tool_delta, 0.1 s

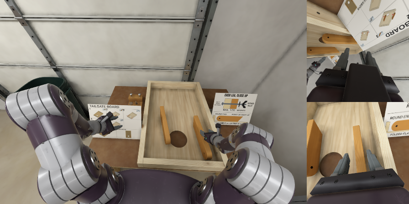R 384 765 418, -3 66 75, 100 -3 6, 52. L -222 605 396, 39 69 61, -50 -40 77, 52. Base. Camera 930, 0 73 69, 100 0 0

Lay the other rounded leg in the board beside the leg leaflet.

R481502508499502503500 L486488524519492542500 B500500500
